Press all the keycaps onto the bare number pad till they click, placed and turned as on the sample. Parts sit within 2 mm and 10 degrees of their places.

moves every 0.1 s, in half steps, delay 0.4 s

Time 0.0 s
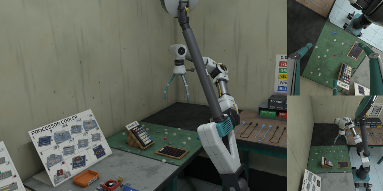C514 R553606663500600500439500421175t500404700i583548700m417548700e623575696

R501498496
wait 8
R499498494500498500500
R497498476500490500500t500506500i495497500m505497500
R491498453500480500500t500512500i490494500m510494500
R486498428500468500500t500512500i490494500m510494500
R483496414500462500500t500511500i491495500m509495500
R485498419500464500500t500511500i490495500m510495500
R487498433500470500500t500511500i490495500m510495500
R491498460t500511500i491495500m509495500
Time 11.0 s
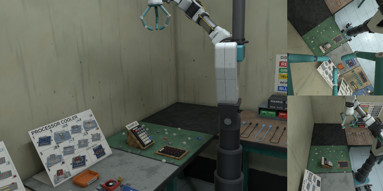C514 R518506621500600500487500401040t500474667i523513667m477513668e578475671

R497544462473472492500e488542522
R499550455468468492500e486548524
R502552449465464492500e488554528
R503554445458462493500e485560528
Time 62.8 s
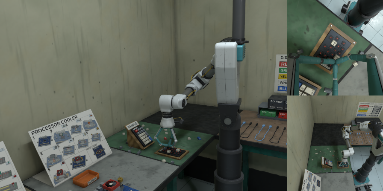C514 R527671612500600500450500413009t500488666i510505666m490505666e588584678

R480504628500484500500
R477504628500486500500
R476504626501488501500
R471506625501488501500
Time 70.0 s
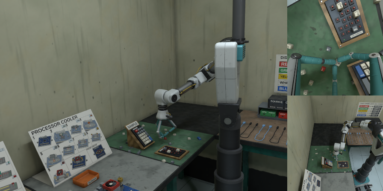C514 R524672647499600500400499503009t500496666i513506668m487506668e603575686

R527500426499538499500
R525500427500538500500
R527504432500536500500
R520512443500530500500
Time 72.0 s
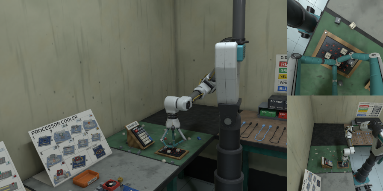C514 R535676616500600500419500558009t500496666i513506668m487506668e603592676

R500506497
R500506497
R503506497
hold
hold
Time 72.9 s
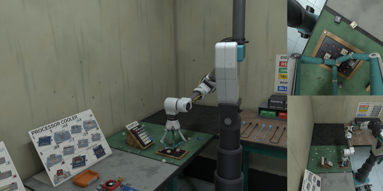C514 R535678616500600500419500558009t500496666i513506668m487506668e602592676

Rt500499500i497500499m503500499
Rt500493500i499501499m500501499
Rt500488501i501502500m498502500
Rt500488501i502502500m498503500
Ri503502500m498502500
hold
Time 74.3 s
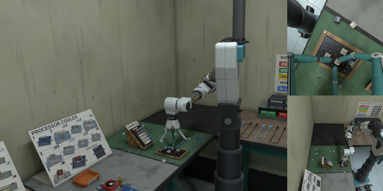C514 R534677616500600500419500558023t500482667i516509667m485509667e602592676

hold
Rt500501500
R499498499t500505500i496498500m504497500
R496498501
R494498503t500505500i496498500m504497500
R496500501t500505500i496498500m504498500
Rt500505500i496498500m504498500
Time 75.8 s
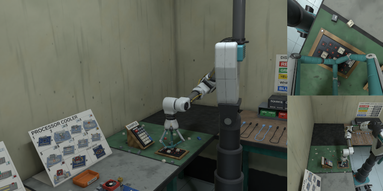C514 R533677617500600500419500558000t500495667i507504668m494504668e601591676

R501502499
R501494499
R501488499
R501488499
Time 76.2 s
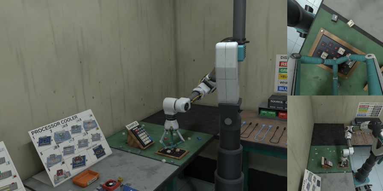C514 R533678617499600500419500558000t500496666i506503667m495504666e601592675

hold
hold
hold
R512488513500494500500t500505497i493496496m507495496
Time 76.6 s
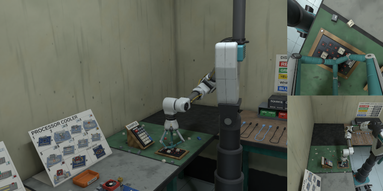C514 R533677617500600500419500558000t500496666i506503667m495503667e601592675

R527482529500486500500t500498499i499500498m500499498
R546482555500472500500t500486501i510506500m489506500
R562490576500462500500t500481501i517510501m483510501
R573494590500454500500t500482501m484509501e584416555
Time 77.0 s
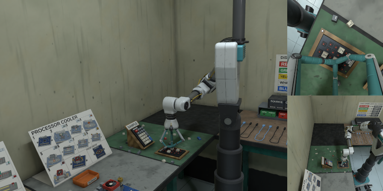C514 R533676618500600500418500558000t500496667i506503667m495503667e602591676

R579498596500452500500t500490500e590410550
R580496598500450500500i503502500e592406543
R583498598500450500500e591406533
R581498596500450500500
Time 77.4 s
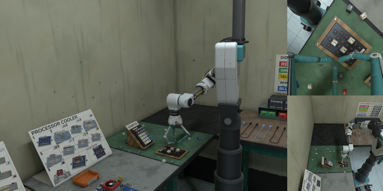C514 R541674628500600500410500543028t500480667i518510667m483510668e609584682

R576500593500452500500
R568510582500458500500
R556520566500466500500
R535530541500478500500
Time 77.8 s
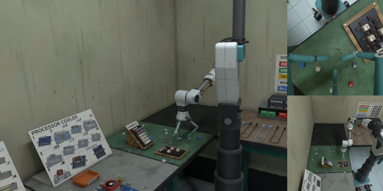C514 R555674646500600500401500514040t500473667i523513668m477513667e625568690

R519534521501488499500
R506526503
R501512499
hold
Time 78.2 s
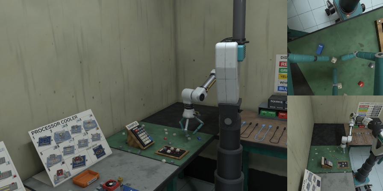C514 R567677660500600499401500489040t500473667i523513668m477513667e637556692

hold
R501504499501500501500t500503500i497499499m502499500
R500510497501498501500t500505500i495498499m504498500
R500512497t500505500i495497500
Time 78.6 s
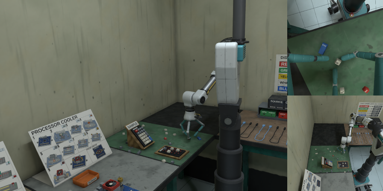C514 R568681662500600500401500485040t500473667i523513668m477513667e637557691

R500508497500498500500t500505500i496497500m504498500
Rt500505500i496497500m504498500
R500500497t500505500i496498500m504498500
Rt500505500i496498500m504498500
Rt500505500i496498500m504498500
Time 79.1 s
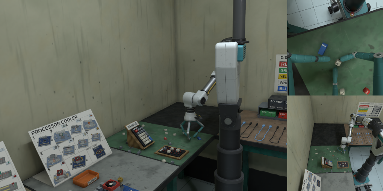C514 R568683662500600500401500485032t500478667i519511667m480511667e637558691

Rt500505500i496498500m504498500
Rt500505500i500500501m500500501
Rt500505500i500501500
Rt500505501m500501500
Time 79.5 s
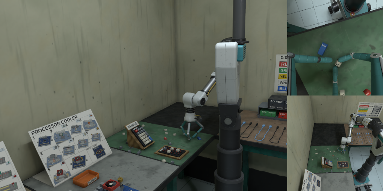C514 R568683662500600500401500484020t500484667i514508667m485509667e637558691

Rt500505500
Rt500505500
Rt500500499i498498499m503498499
Rt500499499
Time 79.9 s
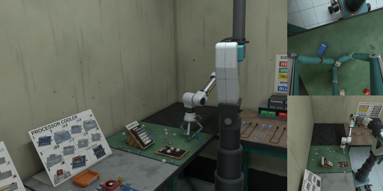C514 R568683662500600500401500484014t500491667i513507668m486508668e637558691

R500494497t500500499i496498499m504498499
R501482499
R500468497500498500500
R497454491500492500500m504499498
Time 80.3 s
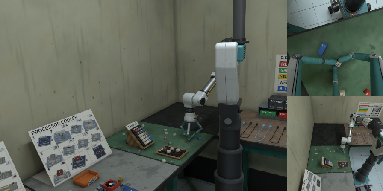C514 R568683662500600500401500484011t500496667i513508668m486508668e637558691

R491448484500482500500
R481456471500466500500
R476468462500452500500
R470482456500444500500
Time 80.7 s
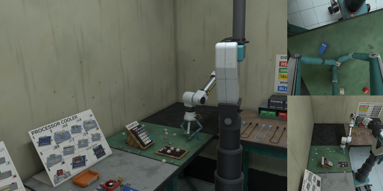C514 R568680662500600500401500484010t500496666i513506668m486507668e638556692

R469490455500442500500
R471496454500442500500
R469496452500442500500e462522500
R468496454500442500500
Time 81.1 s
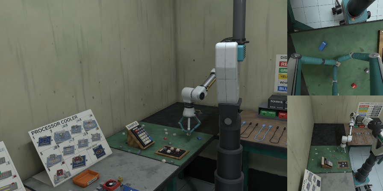C514 R565674658500600500406500467010t500496666i513506668m486507668e637555692

R469496455501442501500
R469498455500442500500
R471498454500440500500
R469498455500440500500
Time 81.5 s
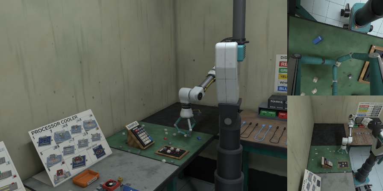C514 R560673650500600499423499436010t500496666i513506668m486507668e631560692

R469498455500442500500
R469498455501442501500
R471498454500442500500
R471498454500442500500
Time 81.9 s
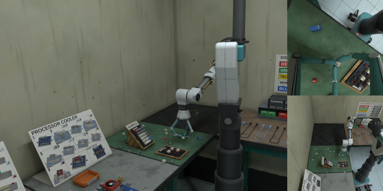C514 R554672643500600499451499413010t500496666i513506668m486507668e623565691

R469498455500442500500e448510494
R471498454501440501500
R468498454501440501500
R468498454500440500500
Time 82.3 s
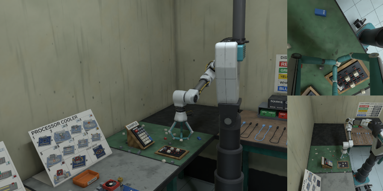C514 R548672635500600499486499401010t500496666i513506668m486507668e615570690

R469498452500440500500
R468498454500440500500
R469500452500440500500
R468502454500438500500
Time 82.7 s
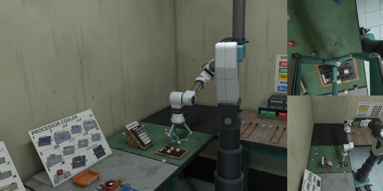C514 R543672627500600500523500403010t500496666i513506668m486507668e605572688

R469504455500442500500
R476512462500452500500
R483518472500468500500
R492514483500482500500
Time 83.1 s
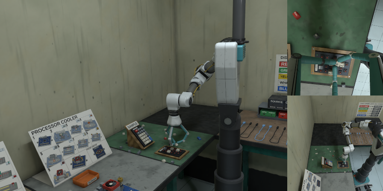C514 R537673619500600500557500418010t500496666i513506668m486507668e594574685

hold
hold
R501498499
hold
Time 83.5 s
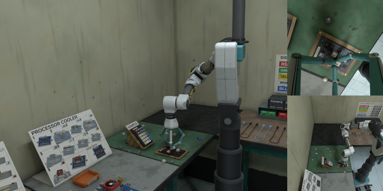C514 R532675613501600500579499439010t500496666i513506668m486507668e585576682

hold
R501500499500506500500
R501504499500512500500
R501506499500514500500
R501508499
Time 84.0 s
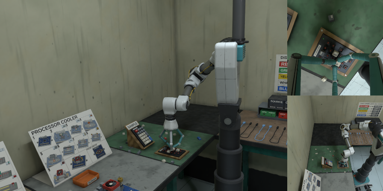C514 R532676612501600500581499441010t500496666i513506668m486507668e584576681

R501508499
R501508499501502501500
hold
hold
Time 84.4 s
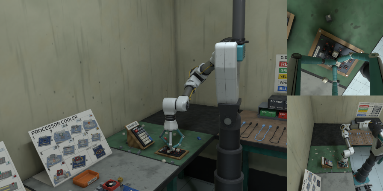C514 R532677612501600499577499437010t500496666i513506668m486507668e585577681

R500498497500500500500
hold
hold
hold
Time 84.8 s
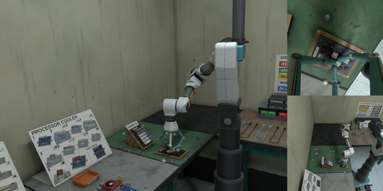C514 R532678612500600500576500436010t500496666i513506668m486507668e585578681

Rt500498501i497500499m503499499
Rt500492501i499501499m501501499
Rt500487501i502502499m499502499
Rt500489500i502503499m498502499
hold
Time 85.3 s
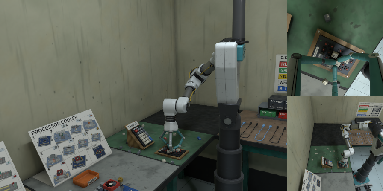C514 R532678612500600500576500436010t500496666i513506668m486507668e585578681

Rt500498500
R500496497
R500492497
R503490494
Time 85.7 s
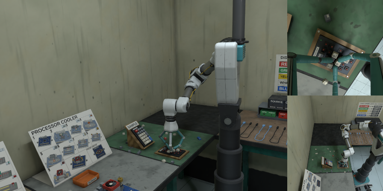C514 R532678612500600500576500436020t500484667i515508667m485509667e585578681

R507488493
R507492493
R506494495
hold
hold
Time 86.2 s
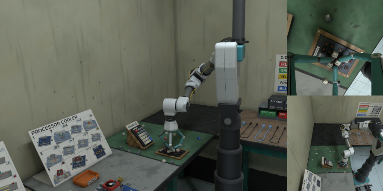C514 R532677612500600500576500436023t500482667i515509667m484509667e585578681

hold
R504498496t500504500i497498500m503498500
R507498493t500505500i496497500m504498500
Rt500505500
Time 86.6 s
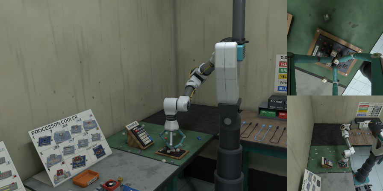C514 R533676611500600500576500436023t500482667i515509667m484509667e585578681

R504500493t500505500i496498500m504498500
R502502496t500505500i496498500m504498500
R500504497t500505500i496498500m504498500
R500506497t500505500i496498500m504498500
R500508497t500505500i496498500m504498500
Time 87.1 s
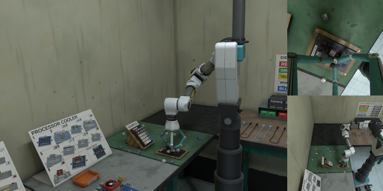C514 R534676611500600500576500436014t500488667i512507667m488507667e586578681

R503512497t500504500i496498500m504498500
R503516497i496497500m504497500
hold
Rt500501500i498498499m502498499
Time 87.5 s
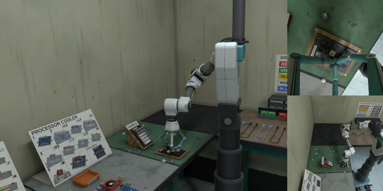C514 R533677611500600500576500436002t500494667i507504667m493505667e586578681

R504508496t500504498i495496497m505496497
R504502496t500506497i493495495m507495495
R504494496i493495496m507495496
R503488497
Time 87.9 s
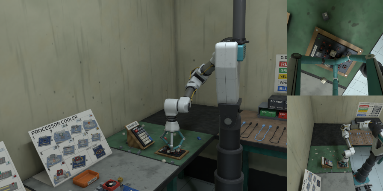C514 R533678611500600500577500436000t500496666i505504667m494504667e586579680

R501488499
R501490499t500505497
hold
hold
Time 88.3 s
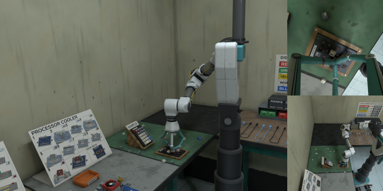C514 R534678611500600500577499436000t500497666i505503667m494504667e586579680

R500498497
R499498501
R489494518501498501500t500498499i499499498m501499498
R479490542503494503500t500486501i509505500m491505500
R466484572501490504500t500485501i516510501m484509501
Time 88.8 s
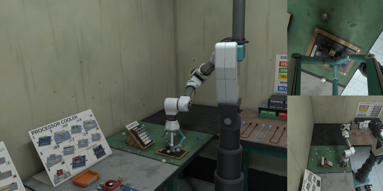C514 R534676611500600500576500436000t500497666i505503667m495504667e586578681

R458480593503488506500t500481502i516510502m484509502e524446535
R449478607503488506500i510506501
R446476613504486507500
R443476615504486507500
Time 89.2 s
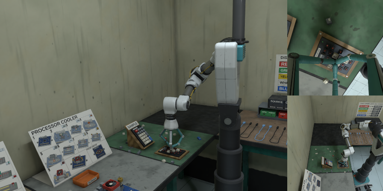C514 R531675615499600501578501437010t500488666i509505666m490506666e586577682

R445476617504486507500
R442480617505486509500
R442484617505488509500
R439492614507490510500
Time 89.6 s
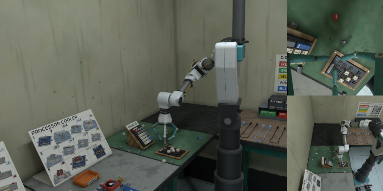C514 R522672635496600502583505444040t500473668i523513668m478513668e590567687

R439498614505492512500
R438504612507492513500
R438506612507492513500
R437506611508492514500
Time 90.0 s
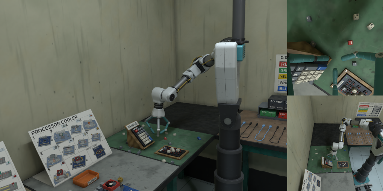C514 R511669656491600504587510451040t500473668i523514668m478513668e593561691

R437506611508494514500e477494496
R438504612508494514500e470496495
R436504614509494513500e468506489
R437506611508494512500e462512483
